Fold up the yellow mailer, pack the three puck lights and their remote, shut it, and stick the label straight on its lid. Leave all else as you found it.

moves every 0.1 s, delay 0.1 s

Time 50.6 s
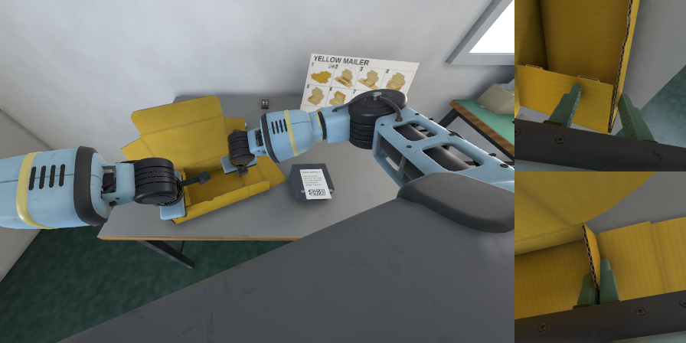C552 R483631354486592536592499538003e562553328 L445617310484596524521527406054e390538262 E479552

L483515490483529507518e501498501
L476514493488536506500e493496494
L471512500493539505490e488496489
L471508510499538506500
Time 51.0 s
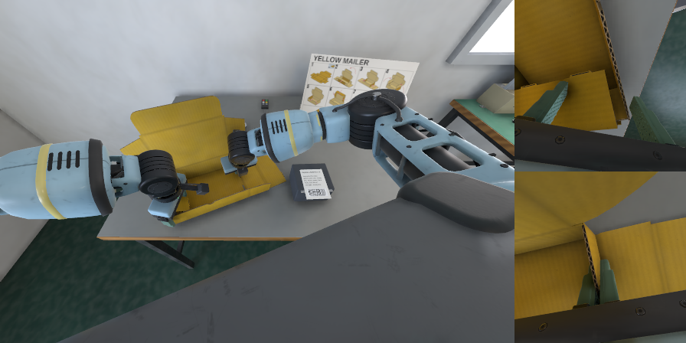C552 R482631354486592536592499539003e561553327 L438622308481598509479505402086e391537262 E479552

L473508517504534507474
R501511500 L478506523508529508500
L482504526508526510465
L487502526507527514500
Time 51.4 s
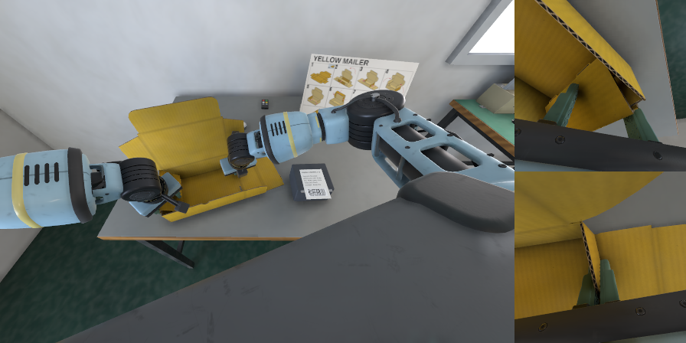C552 R482631353485592536592499540003e561554327 L429623316482594529429508430053e385535257 E479552

L492500524505528516490e509491508
L498499518503521513490
R500509499 L501500513502512508490
R499506498 L502501507501505504490
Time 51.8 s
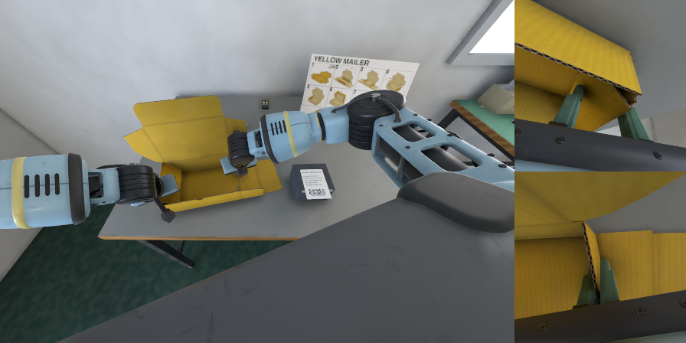C552 R483631354486592537593499538003e561554327 L426622323480588543409500458043e387533258 E479552

R499503498 L503501504500501503490
R499500497 L503501503499499502490
R498497497 L503501503499499501490
R496496496 L502501502499499501490
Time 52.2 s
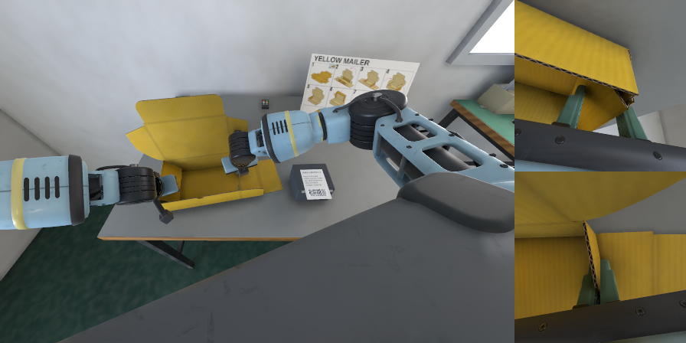C552 R484631354486592536593499538003e562553327 L426622324480587546407498463040e387532257 E479552

R495496496
R495496496 L502502501
hold
L503502501499499502490
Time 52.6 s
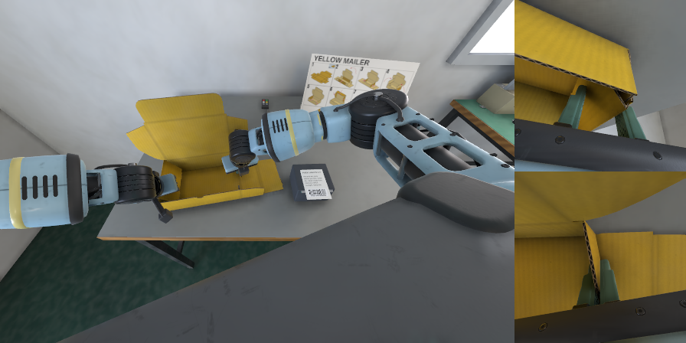C552 R484631354487593536593499537003e562553327 L426621324480587546407499463038e387532257 E479552

hold
hold
hold
hold
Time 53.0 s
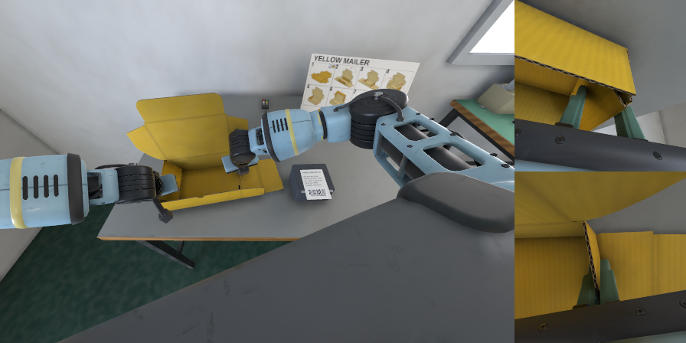C552 R484631354487593536593498537003e562553327 L426621324480587546407498463036e387532258 E479552

L502502501500499502490
hold
L503503501499499501490
L503502501499499501490
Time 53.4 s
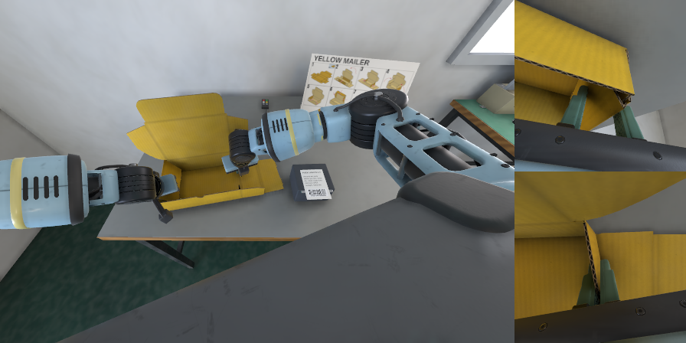C552 R484631354487593536593498537003e562553327 L426621324479586546407498463034e387532258 E479552

L503502501499499501490
hold
hold
hold
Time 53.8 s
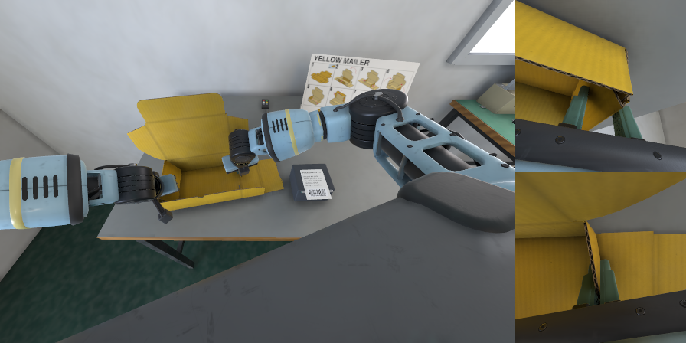C552 R484631354488593536593498537003e562553327 L426621324480587546407498463032e387532257 E479552

hold
L503502502499499502490
hold
hold
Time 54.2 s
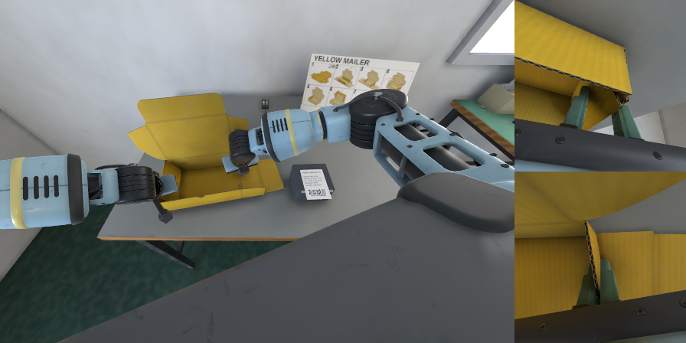C552 R484631354488593536593498537003e562553327 L426622324479587546407498463030e387532258 E479552

L503502501500499501500
hold
L504502501499499501490
hold
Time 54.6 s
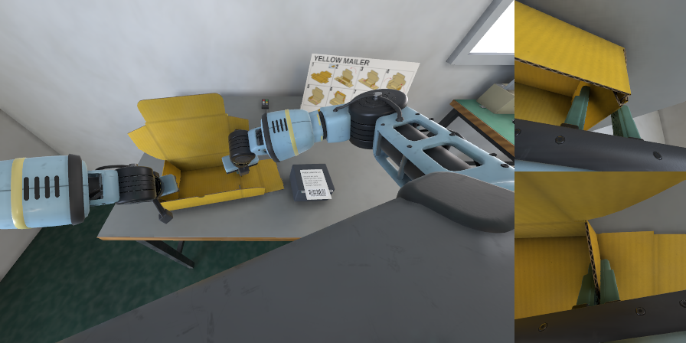C552 R484631354488593536593498537003e562553327 L426622324479586546407497463029e387532258 E479552

L504501502
hold
hold
L503501502500499501490
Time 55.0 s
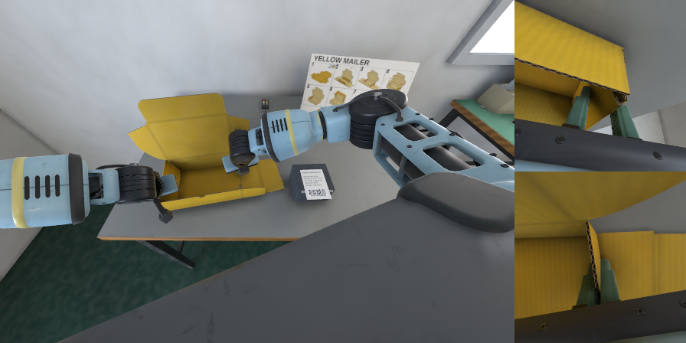C552 R485631355488593536593498537004e562553327 L426622324479587545407497463027e387532258 E479552

hold
L504502501500499500490
L506502498500499500490
R492497494 L508502494500499501490
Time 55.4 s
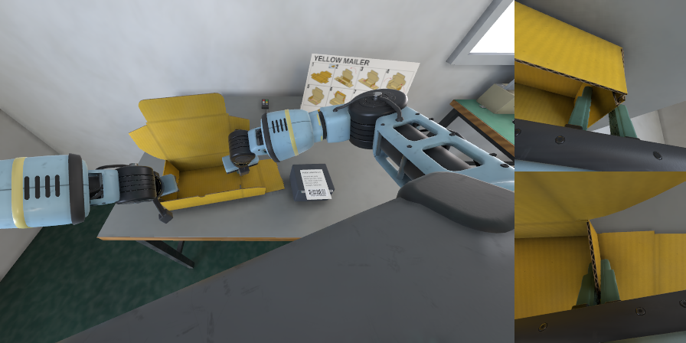C552 R485631355489593536593497537004e562553327 L426622324479587545407497462023e387532258 E479552

L509502490500499501490
R492498495 L510502487500500500490
R493498495 L511502484499499500490
L511502483499499501491
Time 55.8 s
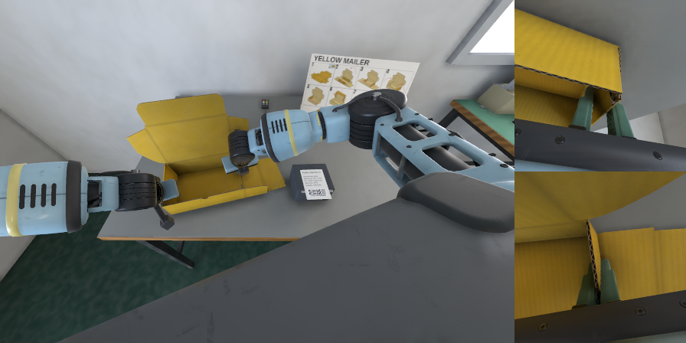C552 R484631354488593536593498537004e562553327 L428622319479586546407498463016e386533257 E479552

L510502485499499501492
L507502489499499501493
L504502494499499501494
L502502497499500501494
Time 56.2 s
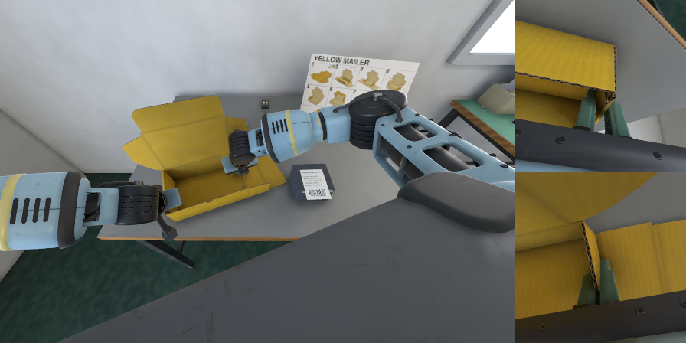C552 R483631354486592536592499538003e562554327 L431622313479586546407498462012e386533256 E479552

L501502499499500501494
hold
hold
hold
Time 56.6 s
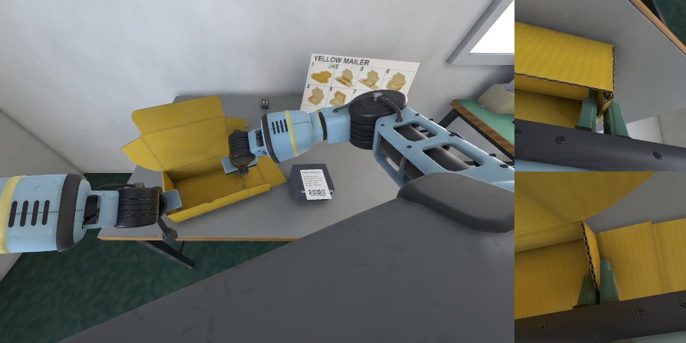C552 R483631354486592536592499539003e562554327 L431622313479586546407498462010e385533256 E479552

hold
hold
hold
hold
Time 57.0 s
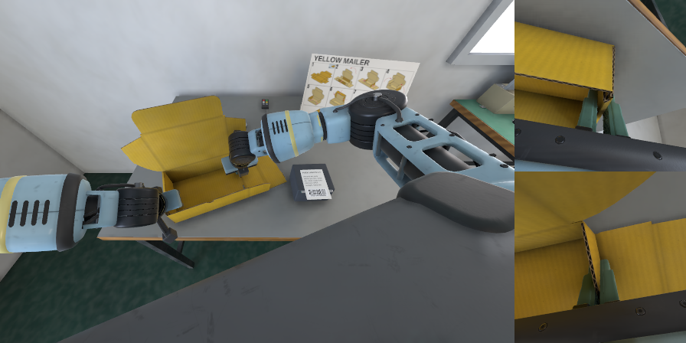C552 R483631354486592536592499539003e562554327 L431622313479586546407498462009e385533256 E479552

hold
hold
hold
hold
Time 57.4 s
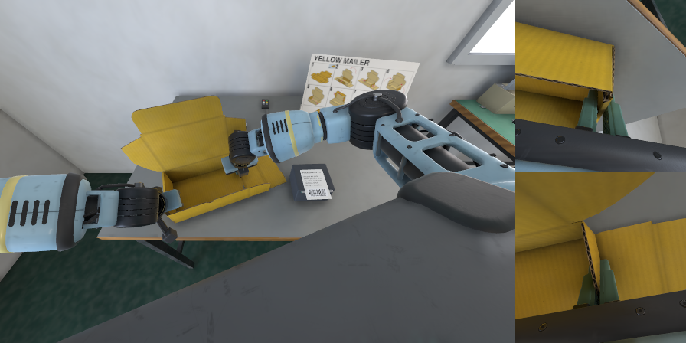C552 R483631354486592536592499539003e562554327 L431622313479586546407498462009e385533256 E479552

R497498498499498500518
hold
hold
hold
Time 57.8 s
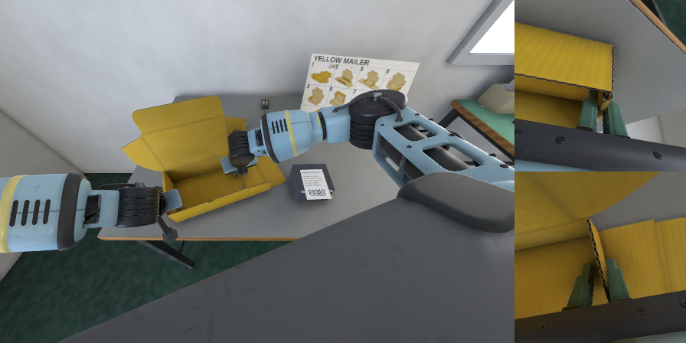C552 R483631353485593535592499540021e562553327 L432622313479586546407498462009e386533256 E479552

R501494499
R503478494
R504464491e509478503
R502463491e506477502
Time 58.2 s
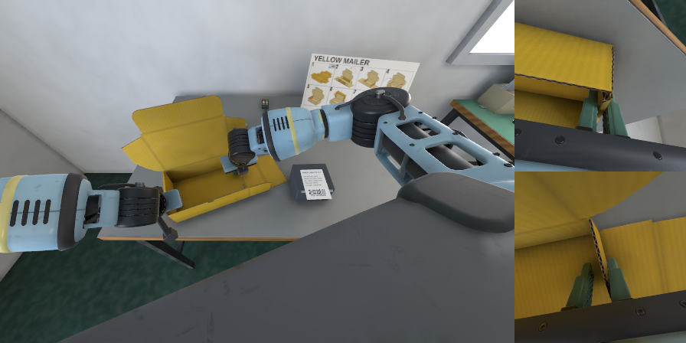C552 R483627352485593535592499540021e563551327 L432622313479586546407498462009e386533256 E479552

R497468492500494499512e505481501
R490471491500479500500e507483500
R485476487500466500518e507486500
R478481484500460500500e502490500
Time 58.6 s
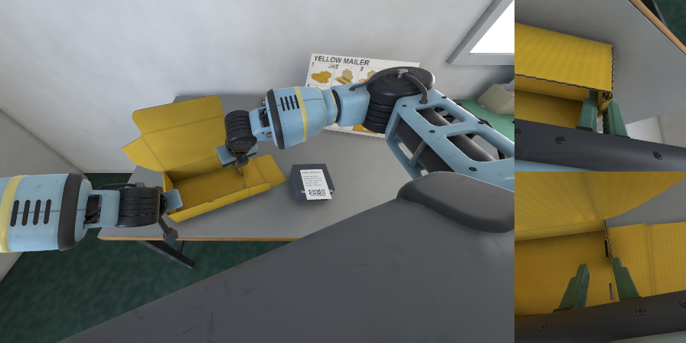C552 R482612348481593533585499552033e566543328 L432622313479586546407498462009e386533257 E479552

R473490481499458500513e493497501
R471500481500458500500e487504501
R472511482500459500513e483511500
R475518484500459500500e480516499
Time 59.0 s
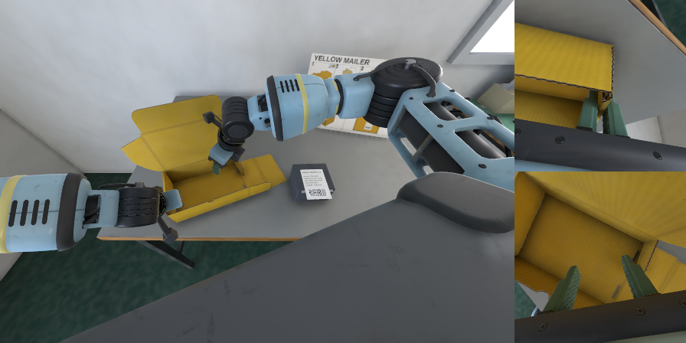C552 R471607340466593516540499592058e564540328 L432622313479586546407498462009e386533256 E479552

R478522486500458500512e479520498
R482526488500459500500e478524496
R485527491500465501505e478523495
R488526493500479501500
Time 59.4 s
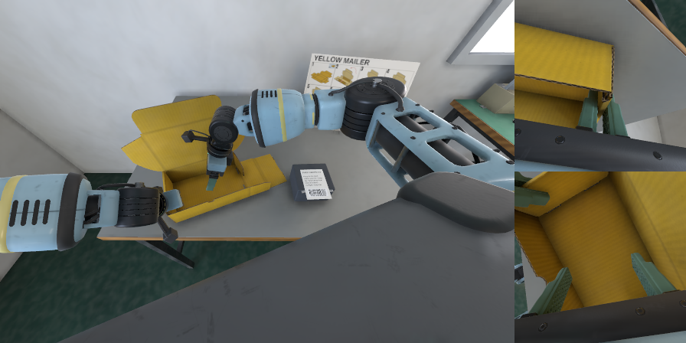C552 R461617334464593493480500598083e555549327 L432622313479586546407498462009e386533256 E479552

R490526495 L500501500499500501510
R491523497 L500501500499500501507
R494522498
R497519499
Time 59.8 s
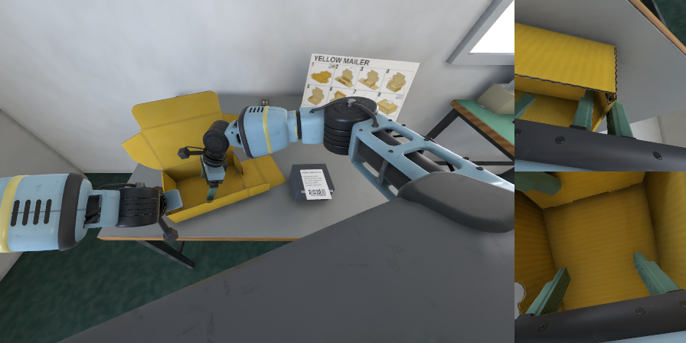C552 R457628332466593486463500593088e548557325 L432622313479587546407497462017e386533257 E479552

R499516500
R500514500
R500517500 L499500501
L498501505
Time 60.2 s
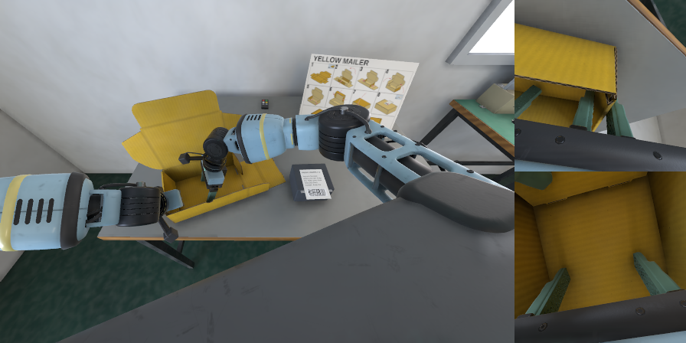C552 R455632332465593486463499593088e546560325 L431623313478586545407497462017e386534257 E479552

L496501510
L493502516
R500517499 L490502522
L489502524
